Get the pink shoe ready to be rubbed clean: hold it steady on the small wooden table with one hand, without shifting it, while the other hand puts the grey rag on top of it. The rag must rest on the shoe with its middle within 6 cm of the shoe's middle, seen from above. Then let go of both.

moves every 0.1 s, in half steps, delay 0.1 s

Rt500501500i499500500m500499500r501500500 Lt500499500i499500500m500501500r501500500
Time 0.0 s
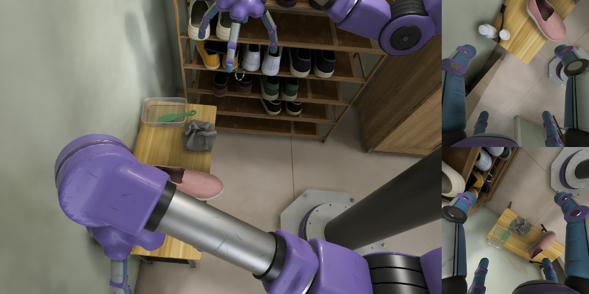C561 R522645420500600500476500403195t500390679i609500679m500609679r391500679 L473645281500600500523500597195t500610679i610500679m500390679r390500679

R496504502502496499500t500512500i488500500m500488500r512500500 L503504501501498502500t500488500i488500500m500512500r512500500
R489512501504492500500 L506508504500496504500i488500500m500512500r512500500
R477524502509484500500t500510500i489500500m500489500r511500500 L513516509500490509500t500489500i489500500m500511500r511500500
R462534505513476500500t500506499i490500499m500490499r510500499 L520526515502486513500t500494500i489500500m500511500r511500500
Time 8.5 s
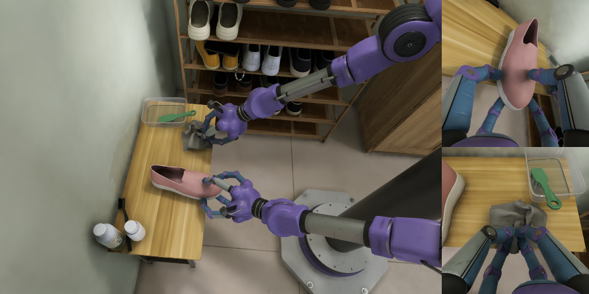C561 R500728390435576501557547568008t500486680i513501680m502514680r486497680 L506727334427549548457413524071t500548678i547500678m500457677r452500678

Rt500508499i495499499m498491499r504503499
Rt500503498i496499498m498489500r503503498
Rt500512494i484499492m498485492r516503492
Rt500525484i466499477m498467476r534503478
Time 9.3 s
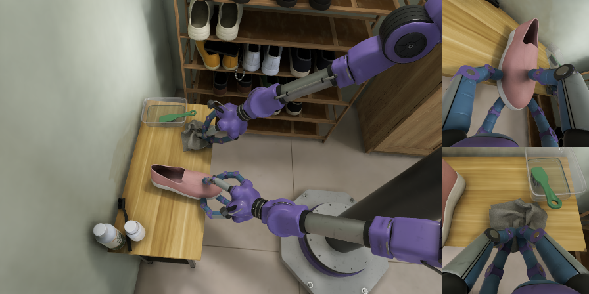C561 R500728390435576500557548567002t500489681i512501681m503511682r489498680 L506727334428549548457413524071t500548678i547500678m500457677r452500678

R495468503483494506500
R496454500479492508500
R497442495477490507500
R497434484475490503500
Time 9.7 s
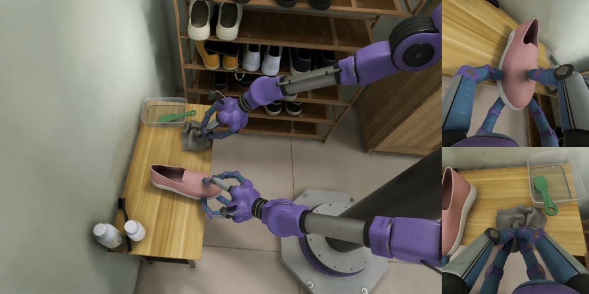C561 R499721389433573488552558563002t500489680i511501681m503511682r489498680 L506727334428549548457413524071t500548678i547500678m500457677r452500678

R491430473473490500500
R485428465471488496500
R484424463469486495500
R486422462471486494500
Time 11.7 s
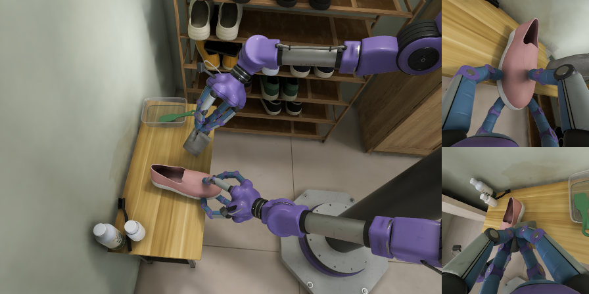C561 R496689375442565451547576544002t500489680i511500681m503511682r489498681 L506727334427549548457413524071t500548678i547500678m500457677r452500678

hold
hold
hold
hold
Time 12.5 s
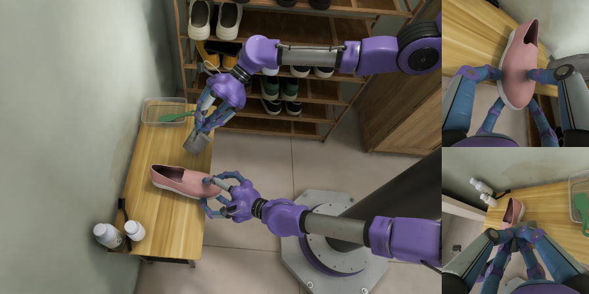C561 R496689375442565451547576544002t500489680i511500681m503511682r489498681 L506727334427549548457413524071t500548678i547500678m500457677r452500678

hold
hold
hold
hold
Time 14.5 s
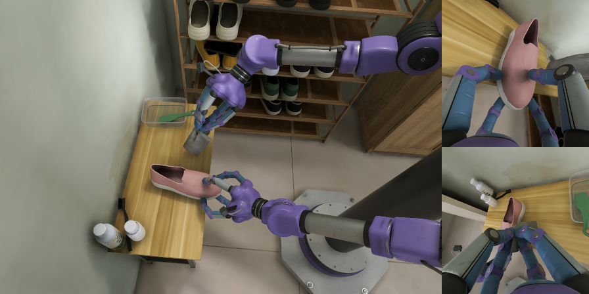C561 R496688374442564450547577544002t500489680i511500681m503511682r489498681 L506727334427549548457413524071t500548678i547500678m500457677r452501678

R487470469491488495500
R482456458488484494500
R477450447488480493500
R475452439485478492500
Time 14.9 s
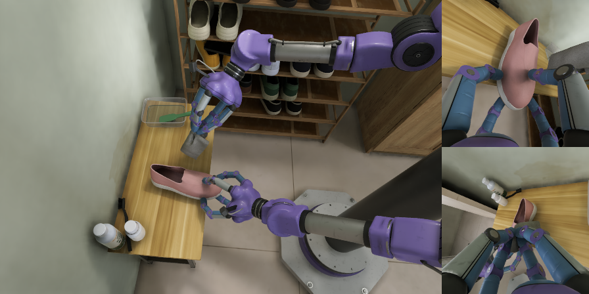C561 R493681367449563441546578543002t500489680i511500680m503511682r489498681 L506727334427549548457413524071t500548678i547500678m500457677r452501678

R471460430486478494500 Lt500496500i495501499m500501500r506500499
R473474426488480497500
R474488428490484503500
R479500433491488509500 Lt500496499
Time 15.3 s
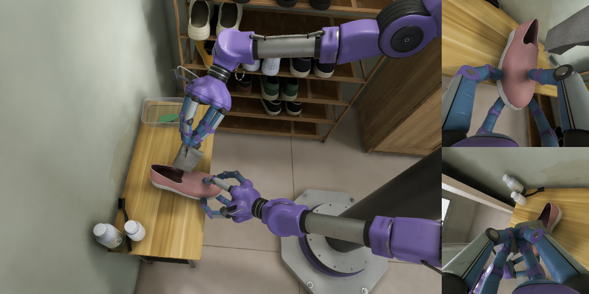C561 R488674351461558429542581542002t500489680i511500680m503511682r489498681 L506727334427549548457413524070t500548679i547501678m500458677r452501678

R485512445490494516500 Li495500499
R491524458493500521500 Lt500498500i496500500m500498501r504500499
R496534478497504521500 Li498500500m500497501r502500499
R501538493502506519500 Lt500499500i498500500m500496501r501500500
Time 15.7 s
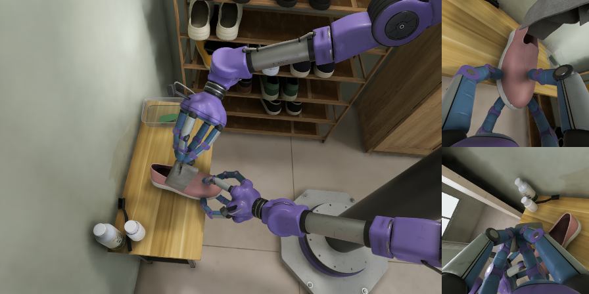C561 R485677340457548424530587539002t500489681i511500680m503511682r489498681 L506727334427549548457413524071t500548679i548501678m500457677r453501678

R504542505505508515500 Li499499500r500499500
R507544510508508512500 Lt500499500m500497501
R507542514512508506500 Li500499500
R508540516512506503500
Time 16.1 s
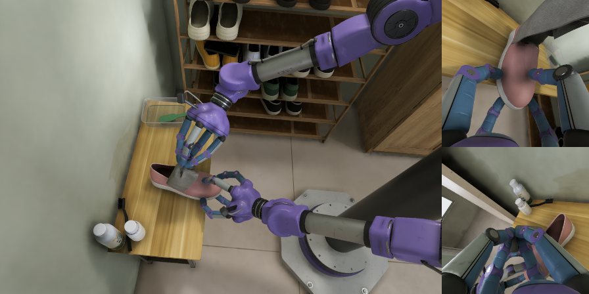C561 R485686341448547429523588541002t500489681i511500680m503511682r489497681 L506727334427549548457413524075t500549679i548501679m500454678r451501679

R508540516512506503500 Lt500499499m500499500r500499500
R507540519512506503500 Lm500499500
R509538518514506502500
R507536519513506500500 Lt500499500i499498500
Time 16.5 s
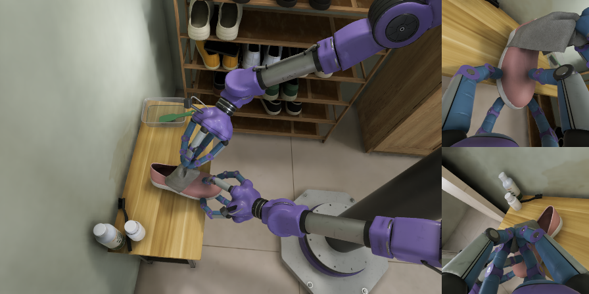C561 R487694345444552435523585548002t500489680i511500680m503511682r489497681 L506727334427549548457413524077t500549679i549501679m500453679r451500679

R510536520512506501500 Lt500496499i495498499m500503499r504500499
R508532521512506503500 Lt500495499i493498498m500506498r507500498
R510532520512504501500 Li493499498
R506526517511504499500 Lt500496499i495499499m500502500r505500499
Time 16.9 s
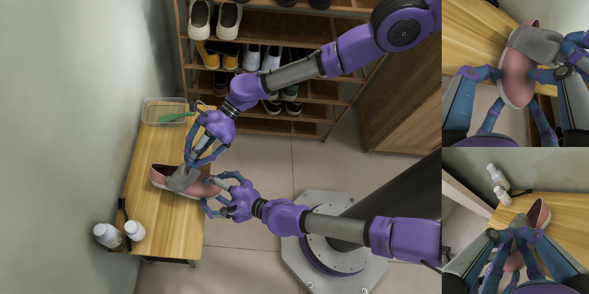C561 R489702349441557443524580555002t500489680i511501680m503511682r489498681 L506727334427549548457413524073t500548679i548500678m500456677r452500678

R502518514509504500500 Lt500498499i497500499m500498500r502500499
R505512506 Lt500499500i498500500m500497501r501500500
R502506504 Li499500500m500497501
Lt500499500m500497501r500499500
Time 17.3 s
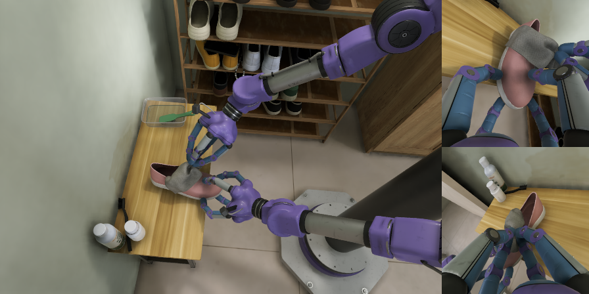C561 R490705352440559446525578558002t500489680i511501680m503511682r489498681 L506727334427549548457413524073t500548679i548500678m500455678r452501678

R498500501502500499500 Li499500500
Lt500499500r500499500
R500500500 Li499500500
Lm500499500
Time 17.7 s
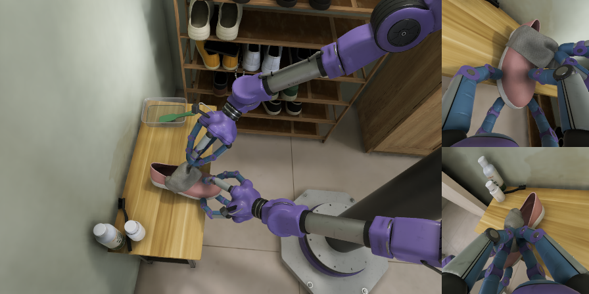C561 R490705352440560447525577558002t500489680i511501680m503511682r489498681 L506727334427549548457413524076t500549679i548500679m500453678r451500678

Li500499500r500499500
Lm500499500
hold
hold
Ri452499459m497451456r549502458
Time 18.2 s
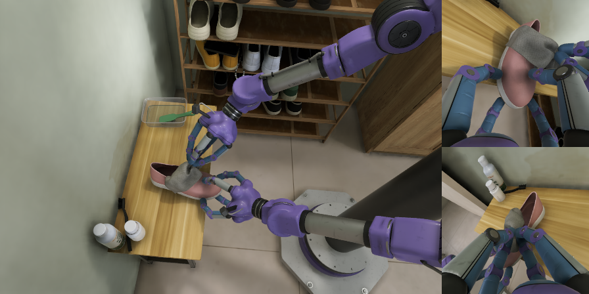C561 R490705352440560447525577558002t500489680i511501680m503511682r489498681 L506728334428549548457413524077t500549679i549500679m500452678r451500678

R501498502t500523482i465499471m497464469r536502470 Li498500499r501500500
Rt500498494i500499494m497496489r500502494
R502500504t500477499i524499498m498525499r476502498
Rt500474500i529499499m497527498r469503500 Li499500500
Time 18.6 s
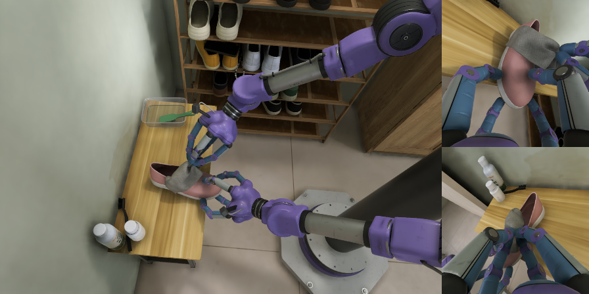C561 R490705352440560447525577558003t500489679i511501679m502512680r488497679 L506728334428549548457413524077t500549679i548500678m500452678r451500679

R501500502t500472502i531500502m498532501r468503501 Lm500501500
R501498502t500488500i515500501m499515500r485501500 Lt500498499r502499500
R502498504t500496500i505500501m500505501r497500500
R504496509498500501500i499500501 Lr501499500
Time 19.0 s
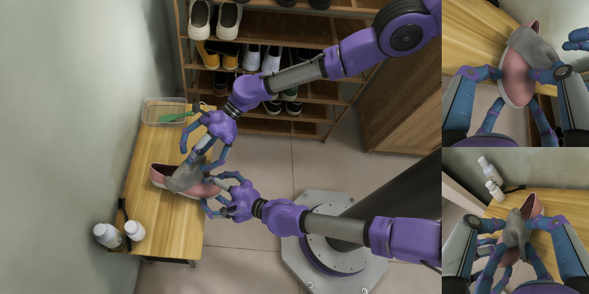C561 R490705353440560447525577558062t500459679i541500678m500541678r458500678 L506728334428550548457413524077t500549679i548500678m500453678r451500679

R505492515496500500500
R510484520495498498500 Li497500499m500501499r502500499
R509474524495498498500 Lt500497499i496500499m500502499r503500499
R516470539498500501500 Li495500499m500503499r504500499
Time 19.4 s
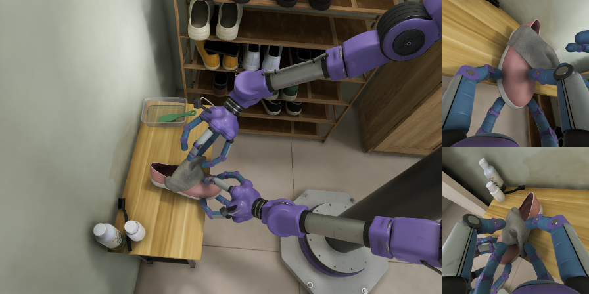C561 R491703356441559445525578557061t500460679i540500679m500540679r460500679 L506728334428549548457413524076t500549679i548500679m500453678r451500679

R521468557504502503500 Lt500496499i494500499m500503500r505500499
R528468571509504505500 Lt500495499i494500499m500504500r506500499
R532462576512506507500 Lt500496499m500502500r505500499
R536454565513508509500 Li496500499m500500501r504500499
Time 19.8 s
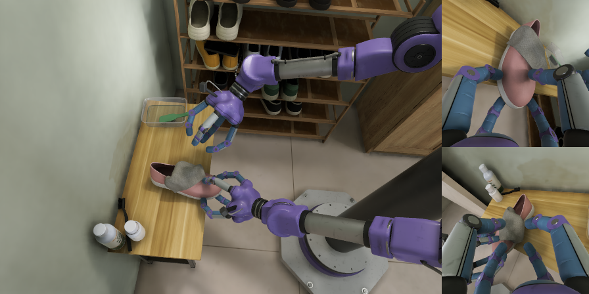C561 R496696367439560448525577559061t500460679i540500679m500540679r460500678 L506728334428549548457413524072t500548678i547500678m500457677r452500678

R535450550512508507500 Lt500498499i498500499m500498500r502500499
R528458531510506506500 Lt500498500m500497501
R518470520506504504500 Lt500499500i499500500r501500500
R509484509504502503500 Lm500498500
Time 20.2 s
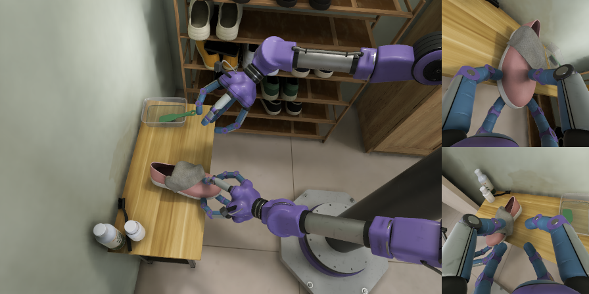C561 R503686379434561457525573564061t500460679i540500679m500540679r460500678 L506727334428549548457413524072t500548678i547500678m500456678r452500678

R502494504 Lm500498500r501500500
Li499500500
R500500500 Lr501500500
Lt500499500
Lt500504501i505500501m500494501r495500501
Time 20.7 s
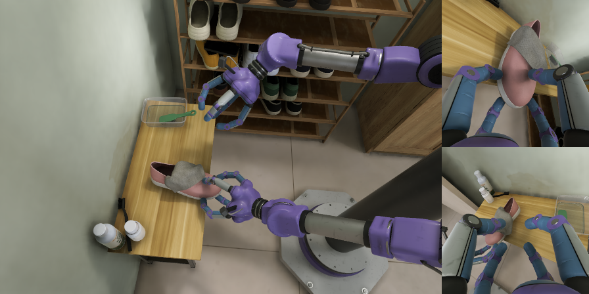C561 R504684380432561458525572565061t500460679i540500679m500540679r460500678 L506728334428549548457413524075t500548679i548500679m500453678r452500679

L502500499t500515501i516500501m500483502r484500501
Lt500523500i524500500m500475501r477500500
Lt500520499i521500499m500479499r479500499
L500498500t500512499i513500499m500487499
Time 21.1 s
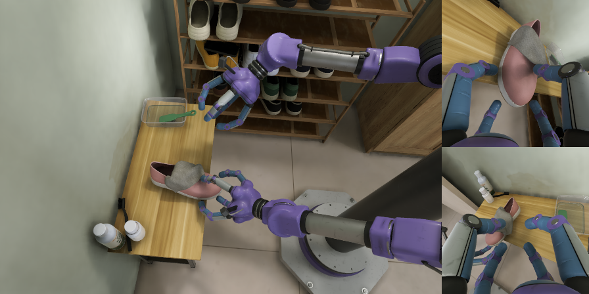C561 R504684380432561458525572565061t500460679i540500679m500540679r460500678 L506728334428550548457413524111t500566680i565500680m500435680r435500680

L502498499
L508498498
L512494497
L522488491
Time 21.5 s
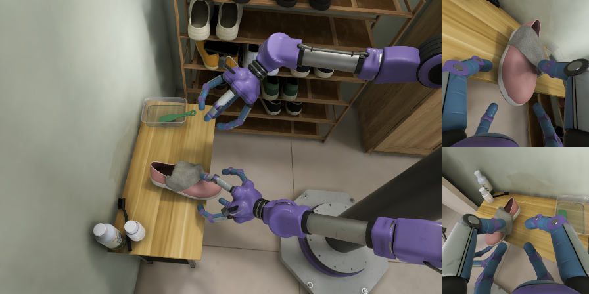C561 R504684380432561458525572565061t500460679i540500679m500540679r460500678 L507727334428550548457413524127t500573679i573500679m500427679r426500679

L534480484
L547470473
L552458464
L553450459
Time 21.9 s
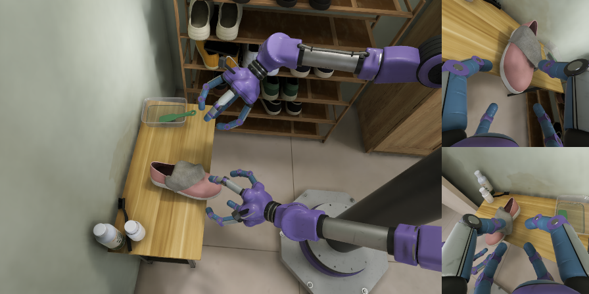C561 R504684380433561458524572565061t500460679i540500679m500540679r460500678 L515722329428550548456413525127t500573679i573500679m500427679r426500679

L551446458
L541452465
L526464476
L514478489
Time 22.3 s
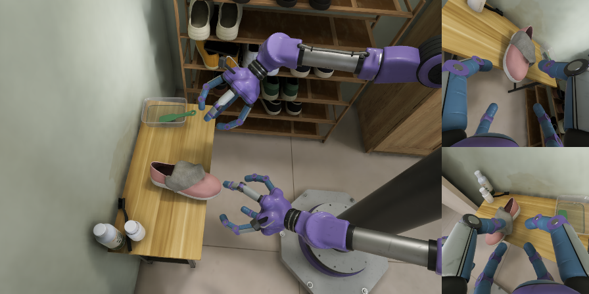C561 R504684380432561458524572565061t500460679i540500679m500540679r460500678 L525712321428550548456413525127t500573679i573500679m500427679r426500679

hold
L500496500
hold
hold
